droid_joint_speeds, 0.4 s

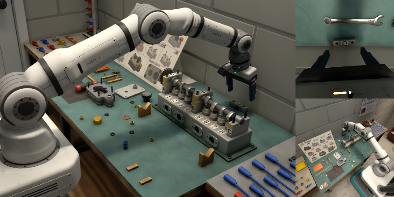R joints 5 64 49 3 53 -13, 844 -58 70, 25 2 -97, -11 99 -1, 89. Torso joints 483. Base. Camera -135 -857 709, 50 72 -48, 83 -56 1

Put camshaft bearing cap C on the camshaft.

[0.00, 0.05, 0.11, 0.00, -0.15, 0.02, 0.19, 0.000, 0.000, 0.000, 0.000]
